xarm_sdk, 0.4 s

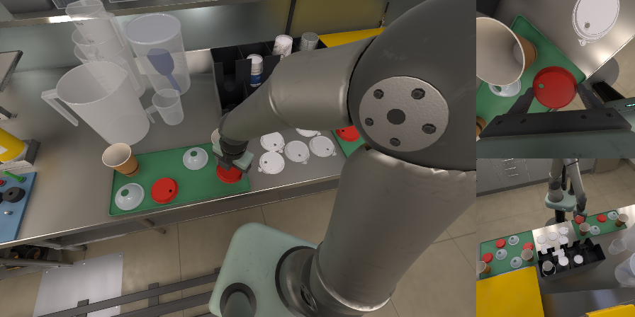R 266 297 87, 2 8 -100, -21 -97 -8, 88. Base. Head 20 60. Camera -5 173 672, 47 17 -87, 35 -94 0
arm.set_servo_cartesian([266.5, 296.9, 86.7, -175.2, -0.3, -12.3])
arm.set_gripper_position(677)
base.move(0.0, 0.0, 0.0)
head.move(20.3, 60.3)

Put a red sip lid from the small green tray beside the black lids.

arm.set_servo_cartesian([318.6, 295.0, 156.3, -173.7, -0.5, -20.8])
arm.set_gripper_position(633)
base.move(0.1, 0.0, 0.0)
